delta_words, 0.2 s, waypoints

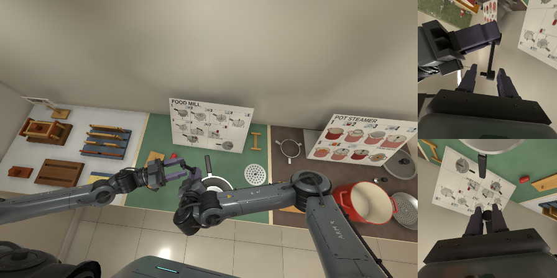R -55 676 112, 3 64 76, -85 42 -32, 23. L -101 609 125, 97 -1 26, -25 25 93, 46. Base. Camera 942, 0 93 36, 100 0 0

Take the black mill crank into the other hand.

R right 0 close 23 L left 17 near 5 tipaway 0 B500500500
